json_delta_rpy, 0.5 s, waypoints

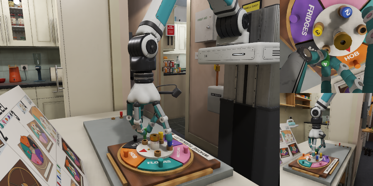R 588 153 109, 0 0 -100, 100 5 0, 10, tips 0 -12 146, 89 -29 145, 7 10 147, -9 12 146, -90 -29 145. Base. Camera 827 670 319, -39 -90 -16, -92 40 -3

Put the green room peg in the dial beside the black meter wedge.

{"arm": {"position": {"x": 0.8, "y": -0.3, "z": -5.9}, "grip": 0.00, "thumb": {"thumb_x": 0.0, "thumb_y": 8.9, "thumb_z": -4.9}, "index": {"index_x": 0.5, "index_y": -0.2, "index_z": -0.1}, "middle": {"middle_x": -4.9, "middle_y": -7.5, "middle_z": -4.9}, "ring": {"ring_x": 4.6, "ring_y": -6.6, "ring_z": -4.0}, "little": {"little_x": -0.1, "little_y": -0.1, "little_z": -0.1}}, "base": {"forward": 0.0, "left": -0.2, "turn_left": 0.0}}
